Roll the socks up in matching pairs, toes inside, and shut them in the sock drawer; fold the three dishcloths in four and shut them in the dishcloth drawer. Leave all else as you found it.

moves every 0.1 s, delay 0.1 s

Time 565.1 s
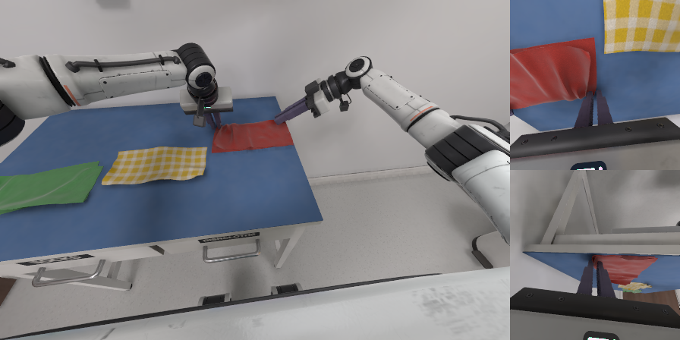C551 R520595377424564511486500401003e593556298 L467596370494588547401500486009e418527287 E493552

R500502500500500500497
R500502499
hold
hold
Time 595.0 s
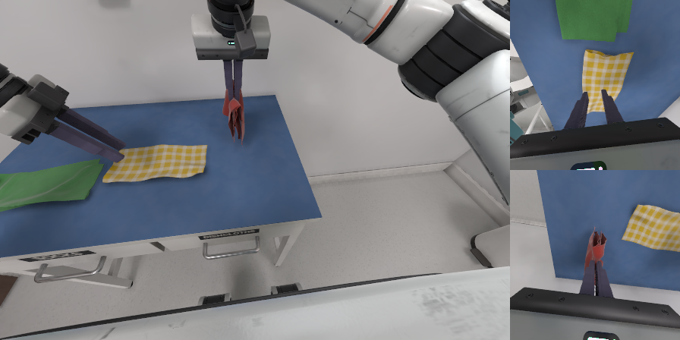C551 R487561353490593536401496484004e562521305 L420578319540591514466500594032e370529238 E493552

B447500501
B443500501
B442500501
B444500501
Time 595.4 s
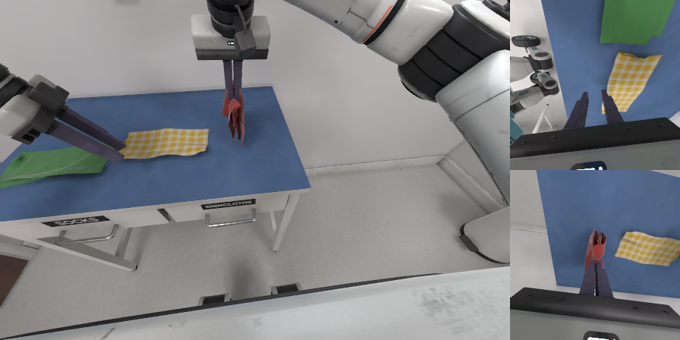C551 R487560353490593537401496484004e562521305 L420578319540590515466500594032e370529239 E493552

B449500500
B459500500
B471500500
B484500500
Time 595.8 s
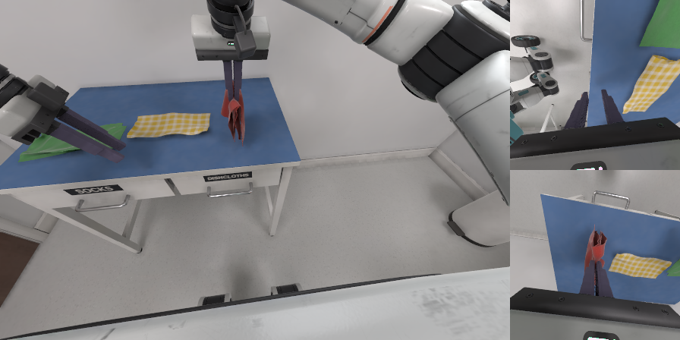C551 R487560353490592537401496484004e562521306 L420578319540590515466500594032e369529239 E493552

hold
hold
hold
hold
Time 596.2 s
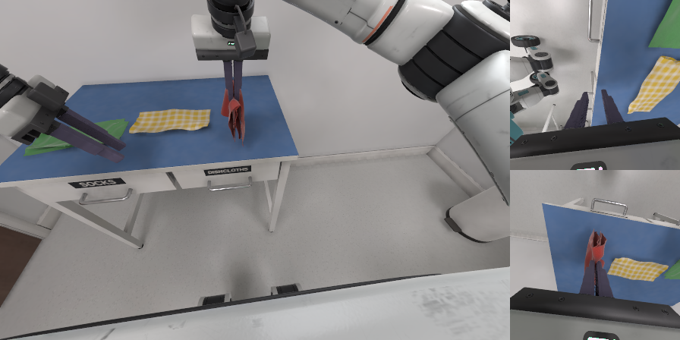C551 R487561353490593537401496484004e562521305 L420578319540590515466500594032e369529239 E493552

hold
hold
hold
hold
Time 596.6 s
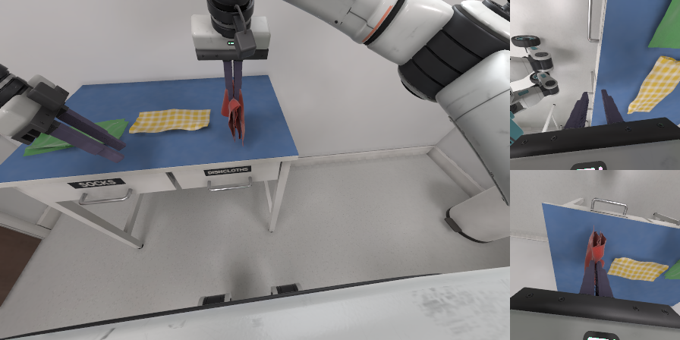C551 R487561353490593536401496484004e562521305 L420578319540590515466500594032e370529239 E493552

hold
hold
L501500500
L505502498503501500500
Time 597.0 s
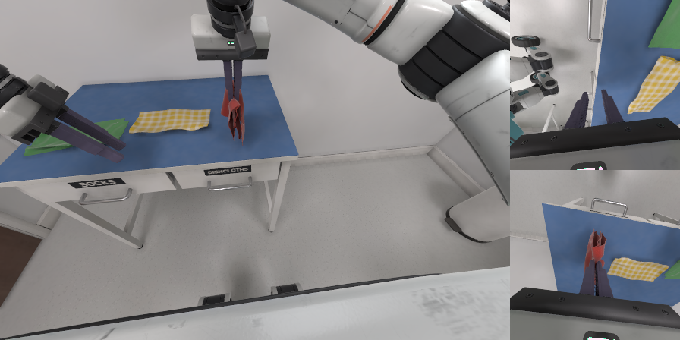C551 R487561353490593537401496484004e562521305 L420578319540590515466500594032e370529239 E493552

L509505495506502499500
L512506493509503499500
L514507492510504499500
L516508491511504499500
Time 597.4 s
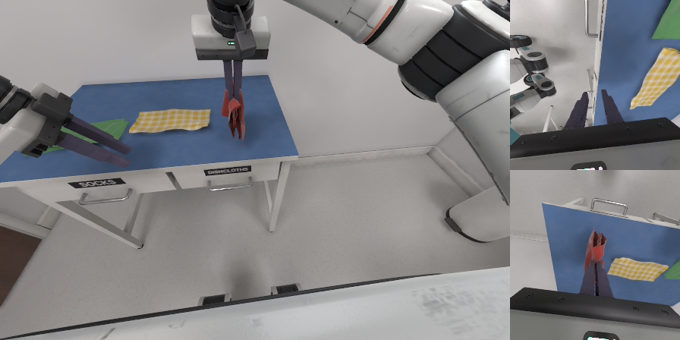C551 R487561353490593536401496484004e562521305 L424580317541588523469490595032e368531234 E493552

L518509491511504498500
L519509491512505498500
L520509491512505498500
L520510492513505498500
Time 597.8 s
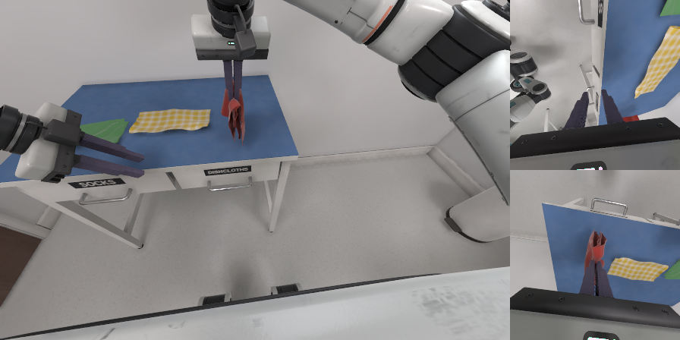C551 R487561353490593536401496484004e562521305 L432584313545582535475474593032e366534225 E493552

L520511493513505499500
L520512495512505499500
L521514497512505498500
L522516499512505498500
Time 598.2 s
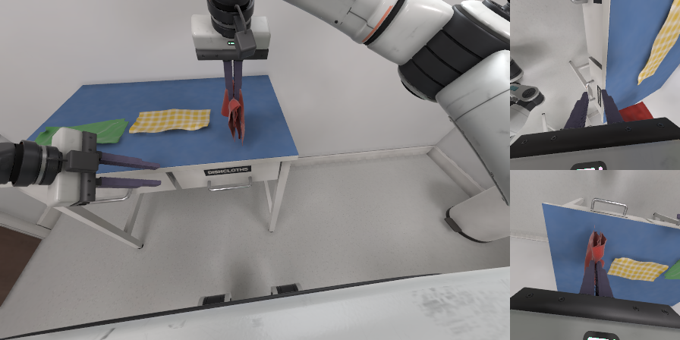C551 R487561353490593536401496484004e562521305 L440589311549575546481458589032e365536218 E493552

L522518500513504498500
L524522501514505498500
L525525501514505499500
L524525501513505499500
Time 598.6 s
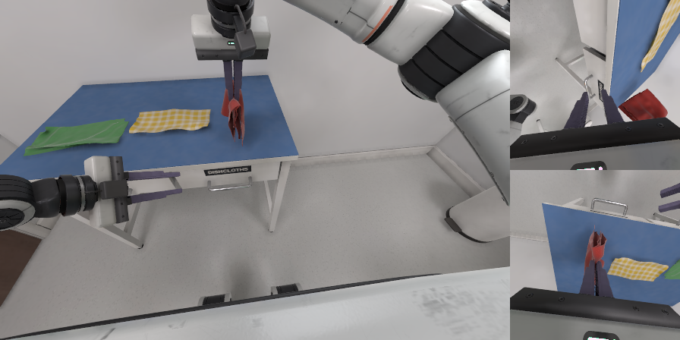C551 R487560353490593537401496484004e562521305 L452599311555561557487439578032e365539218 E493552

L522522501511505499500
L521522501511504499500
L523523502511504499500
L523522503511504499500
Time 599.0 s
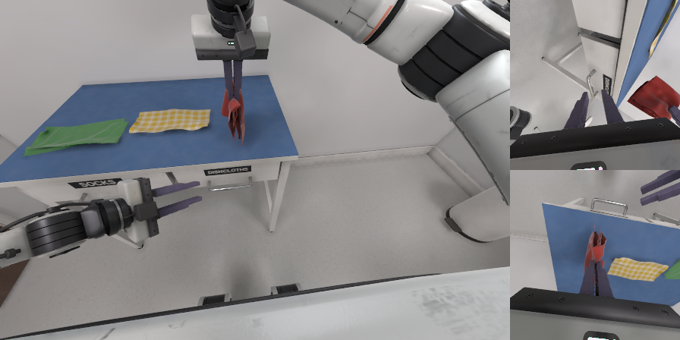C551 R487561353490593537401496484004e562521305 L462609311560550562491427567032e367547224 E493552

L520519503509503499500
L518516503507502499500
L517512506505501500500
L514509508503501500500
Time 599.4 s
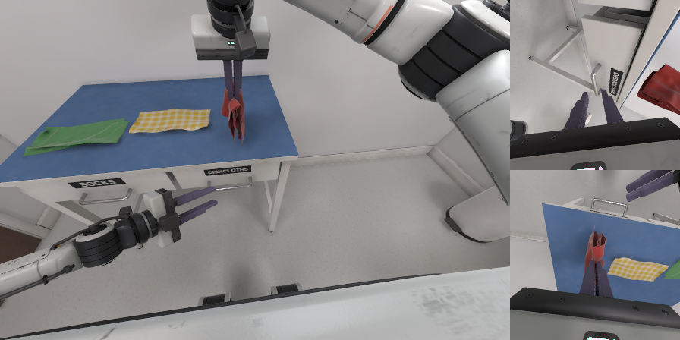C551 R487561353490593536401496484004e562521305 L472617313564541565492419558032e371563226 E493552

L512507511503501500500
L510506512503501500500
L508505511
L506503509501500500500
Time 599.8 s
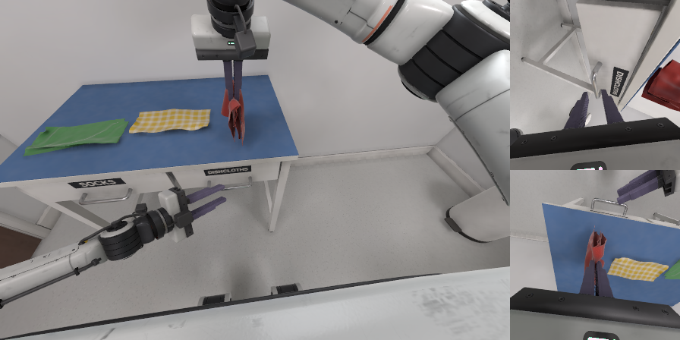C551 R487561353490593537401496484004e562521305 L477620318565538566493416555032e375571229 E493552

hold
hold
L500500500
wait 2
L500500501
